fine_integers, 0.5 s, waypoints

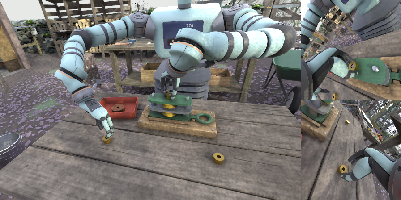R 610 -192 46, 0 0 -100, 45 89 0, 40, tips 13 13 104, 18 65 105, 4 66 105. L 468 -1 119, 0 -1 -100, 73 68 0, 21, tips 11 -23 104, 17 -58 105, 3 -57 104. Base. Camera 932 79 377, -82 -27 -50, -28 96 -7
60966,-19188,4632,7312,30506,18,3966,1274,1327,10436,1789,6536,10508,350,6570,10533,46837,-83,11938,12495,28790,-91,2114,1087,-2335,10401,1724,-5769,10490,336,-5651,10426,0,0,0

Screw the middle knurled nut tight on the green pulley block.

60897,-19098,4695,7329,30491,-7,3973,1283,1283,10427,1785,6543,10505,351,6614,10507,46748,46,11954,-1119,31368,91,2832,1114,-2052,10409,1730,-6228,10496,335,-6060,10457,8,5,1
